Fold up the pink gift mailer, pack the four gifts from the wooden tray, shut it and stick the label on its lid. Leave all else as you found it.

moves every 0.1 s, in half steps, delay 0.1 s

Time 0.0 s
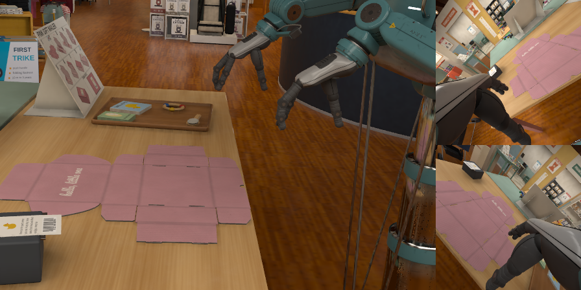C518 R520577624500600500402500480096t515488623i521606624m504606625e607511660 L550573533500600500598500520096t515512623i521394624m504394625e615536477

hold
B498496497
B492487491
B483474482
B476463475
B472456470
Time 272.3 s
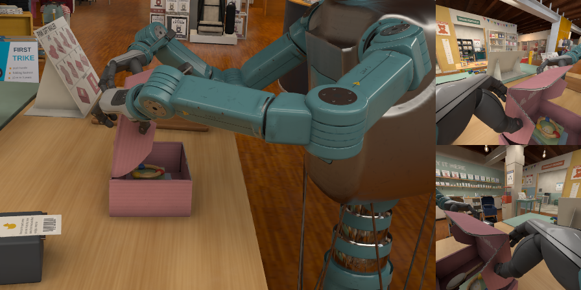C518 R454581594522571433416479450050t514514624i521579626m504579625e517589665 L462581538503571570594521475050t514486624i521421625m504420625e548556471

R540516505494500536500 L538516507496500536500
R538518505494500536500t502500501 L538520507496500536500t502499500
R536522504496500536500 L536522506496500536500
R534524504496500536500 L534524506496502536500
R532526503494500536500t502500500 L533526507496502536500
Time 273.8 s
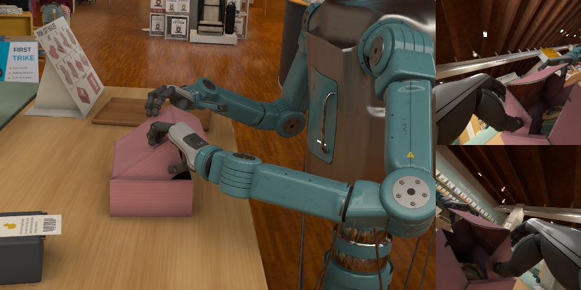C518 R472596598467558425459420456050t516514625i521579625m504579625e557609674 L480596539449558563551580469050t516486625i520420626m504420625e583590478

R499490512499490487500t500490500i501509501m500509500 L500502500
R497480524500484477500t499486500i500514500m500513500 Lt500499499
R497474526504482472500t499490500i500510500
R498472520509484469500t499496500
R502470509516492471500i500501500 Lt500500501i501502500
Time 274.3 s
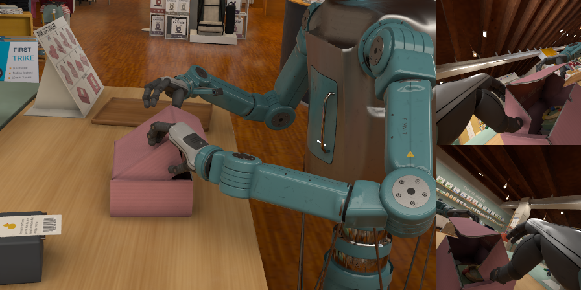C518 R472592602486563424451429450076t516501624i522592625m504592626e550606680 L480596539448558563551580468050t516485624i521420625m504420625e583590477

R505470497524500476500
R507470490529504479500 L500500500i501503500
R506472487531506480500 Lt499500500
R506472485530510482500 Li500503500
R509472482530512482500
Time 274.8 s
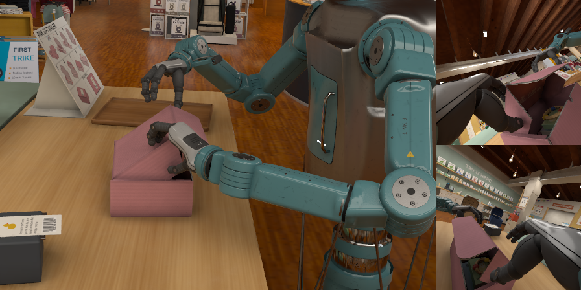C518 R474585602501581442437455437076t515501624i522593625m504592625e536596686 L480596539448558563551580469050t515486625i522421625m504420625e583590477

R512470472528512481500
R515470461525516484500
R524474445519524491500
R535478429513530498500
R540482418506534502500 Li499502500
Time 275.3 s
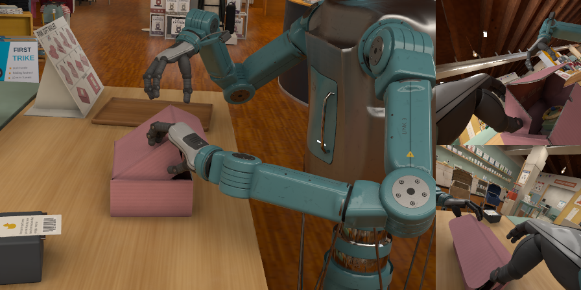C518 R479578592504592461422478441076t515501624i522593625m504592625e520587677 L480596539448558563551580469050t515486624i521421625m504420625e583590477

R540484412500536506500
R540486410497536510500e478494402
R537492413497536510500e471470413
R525510420502534507500e470458425
R512528429505532504500e476460431
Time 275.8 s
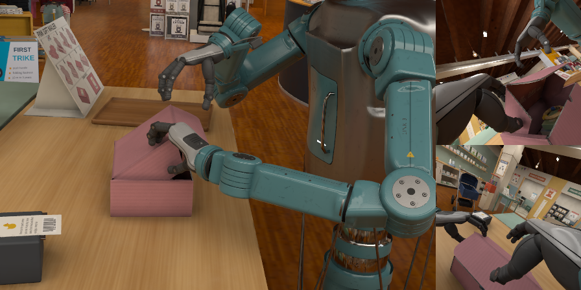C518 R489575568485592464409473470076t515501624i522593625m504592625e512585652 L480596539448558563551580469050t515486624i521421625m504420625e583590477

R500544442508528500500e493478438
R492548456509522498500e507496448 Li501503499
R493532475504514499500
hold
R500502500500500500500
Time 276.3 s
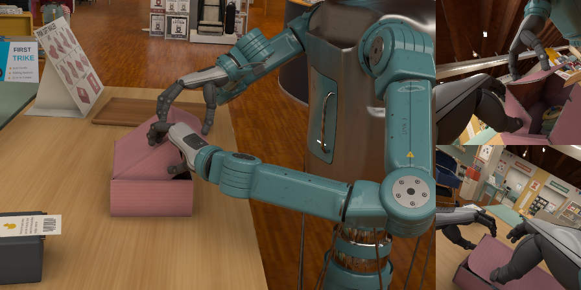C518 R488584557478594473404474488076t515501624i522593625m504592625e510579637 L480596539448558563551580469050t515486624i521421625m504420625e583590478

Li500502500
hold
hold
L488498476502500494500t500506500i500496501m500494500
L475496455501500488500t500511500i500489501m500489500
L471496465504500478500i499488500
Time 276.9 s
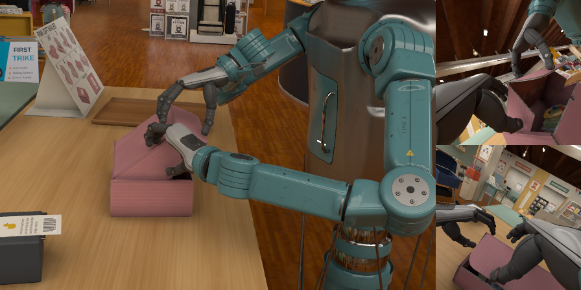C518 R488584557478594473404474487076t515501624i522593625m504592625e510580637 L479596537449558563553579469052t515487624i521420625m504419625e582589477

L475500485505498468500i500493500e464446465
L479504492506498464500e462440464
R501500498 L479506492507498462500e462444473
R501502488 L479506494507498462500
R502502480 L479504494504496464500
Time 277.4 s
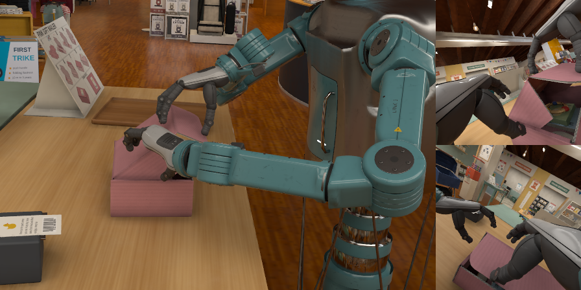C518 R488584556478594473404474487076t515501624i522593625m504592625e510580637 L473597532469568567575560474072t515497624i521409626m504410625e573576469

R503502474e498490479 L479506494504496464500
R503502474e493484481 L479506494507498462500
R503502474e495482482 L478506496507498462500
R503502476e497484482 L478506496507498462500
Re497490489 L480508496506498464500
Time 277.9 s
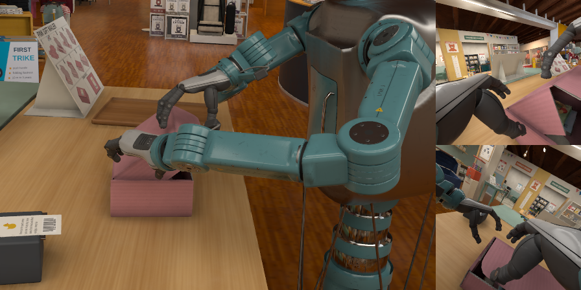C518 R489585550478594473404474487076t515501624i522593625m504592625e510577632 L468599530492571570592532478072t515497624i521409626m504410625e562567468

R501500496 L480508496506498464500
L478508496506498464500
L478508496505498462500
L478508496505498462500
L481508494506498464500
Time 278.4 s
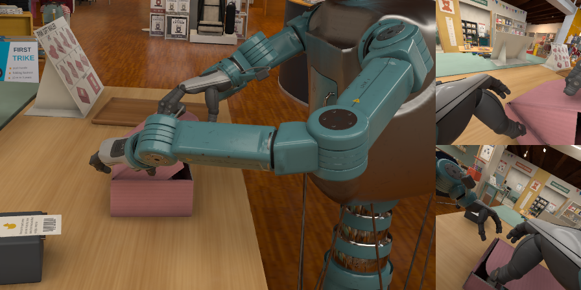C518 R490585548478594473404474487076t515501624i522593625m504592625e509575631 L463601529515566574598499480072t515497624i521409626m504410625e551564473

L480510496506498464500
L481514501506498466500
L488524520503498476500
L500534537501500488500
L507536535
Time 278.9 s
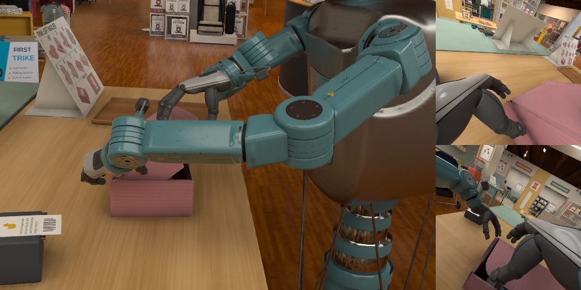C518 R490585548478594473404474487076t515501624i522593625m504592625e509575631 L460605532531555577594473481072t515497624i521409626m504410625e539564481

R498504499 L509528526
R490516499e493492509 L507516512
R482528497e487486515
R478532498e487482517 L500502500
R480534498e487484515 Lt500501500
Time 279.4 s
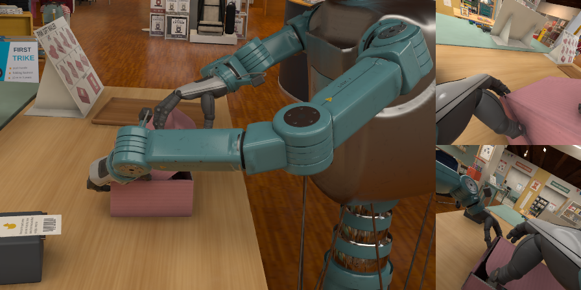C518 R487589548478594473404474487077t515501624i522593625m504592625e508574632 L461610536532555577594472481073t515497624i521409626m504410625e539567483

R480532498e493494510
R480530496e500504506
R480528498m500499500
R484528499m500498500
R490520499t500503500
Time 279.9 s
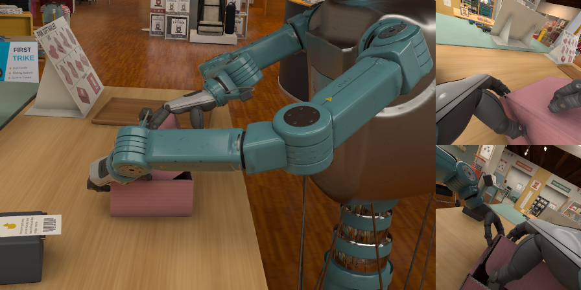C518 R482596547478594473404474487079t515499624i522593625m504594625e507573635 L461610536532555577594473481074t515498624i521409626m504409625e539567483

R494510498
R498506499t500505501m500497500 Lt500499500
hold
R500506500
R502516501t499505500
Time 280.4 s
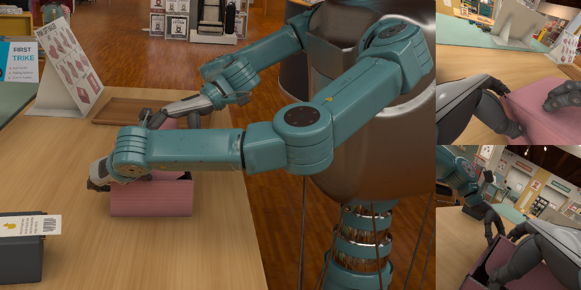C518 R481598547478594473404473487079t515499624i522593625m504594625e507574635 L461610536532555577594473481073t515498624i521409626m504409625e539567483

R504526499501500496500t499506501m500496501
R506530502502500486500
R507526506502500478500
R509512521t500503500i500498500m499497501 Lt499499500
R514500537502502494500t501507500i499495500
